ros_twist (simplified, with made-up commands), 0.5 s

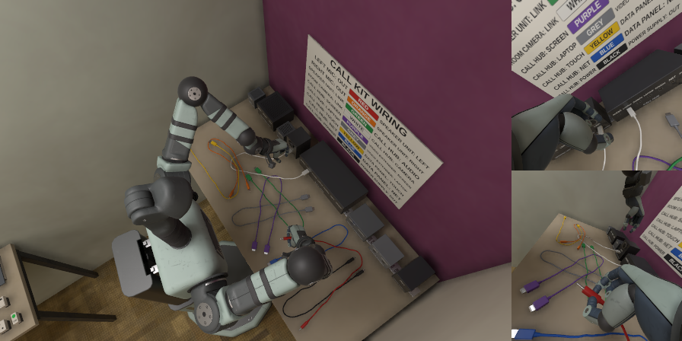R 365 -52 141, -35 13 -93, 37 93 0, 2, tips 15 28 90, 16 46 92, 6 38 52, -8 36 47. L 479 235 205, 7 -19 -98, -94 -35 0, 14, tips 13 -20 104, 13 -59 106, 5 -36 63, -9 -34 55. Base. Camera 238 -322 1411, 9 41 -91, 91 -39 -9

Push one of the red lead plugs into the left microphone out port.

right_twist: {linear: {x: -0.031, y: 0.052, z: -0.219}, angular: {x: -0.04, y: -0.10, z: -0.01}}
right_gripper: {position: 0.000}
right_thumb: {thumb_x: 0.000, thumb_y: 0.000, thumb_z: 0.000}
right_index: {index_x: 0.000, index_y: 0.000, index_z: 0.000}
right_middle: {middle_x: 0.000, middle_y: 0.000, middle_z: 0.000}
right_ring: {ring_x: 0.000, ring_y: 0.000, ring_z: 0.000}
left_twist: {linear: {x: 0.000, y: 0.000, z: 0.000}, angular: {x: 0.00, y: 0.00, z: 0.00}}
left_gripper: {position: 0.014}
left_thumb: {thumb_x: 0.000, thumb_y: 0.000, thumb_z: 0.000}
left_index: {index_x: 0.000, index_y: 0.000, index_z: 0.000}
left_middle: {middle_x: 0.000, middle_y: 0.000, middle_z: 0.000}
left_ring: {ring_x: 0.000, ring_y: 0.000, ring_z: 0.000}
cmd_vel: {linear: {x: 0.000, y: 0.000}, angular: {z: 0.000}}
